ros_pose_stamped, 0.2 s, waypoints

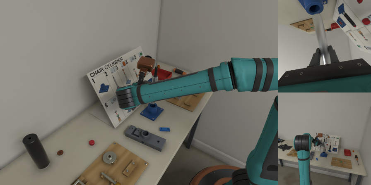R 602 137 954, 28 -91 -31, 96 29 0, 27. Base. Camera 94 648 1455, 62 -51 -60, -62 -79 3
pose: {position: {x: 0.6024, y: 0.1365, z: 0.9537}, orientation: {x: 0.483, y: 0.651, z: -0.348, w: 0.471}}
gripper: {position: 0.0272}
base: {forward: 0.0000, left: 0.0000, turn_left: 0.000}

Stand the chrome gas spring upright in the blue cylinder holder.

pose: {position: {x: 0.6026, y: 0.1369, z: 0.9498}, orientation: {x: 0.479, y: 0.647, z: -0.354, w: 0.477}}
gripper: {position: 0.0004}
base: {forward: -0.0001, left: -0.0001, turn_left: 0.000}
